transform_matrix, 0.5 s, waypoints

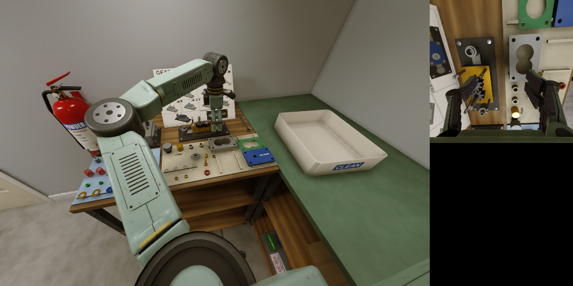R 759 -176 112, 0 0 -100, -99 12 0, 92. Camera 234 -23 511, 68 -20 -70, -28 -96 0
matrix: -0.122 -0.993 0.004 0.759 -0.993 0.122 0.001 -0.176 -0.002 -0.004 -1.000 0.112; gripper: 0.092

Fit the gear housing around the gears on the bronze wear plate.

matrix: -0.068 -0.998 -0.001 0.697 -0.998 0.068 -0.002 -0.195 0.002 0.001 -1.000 0.077
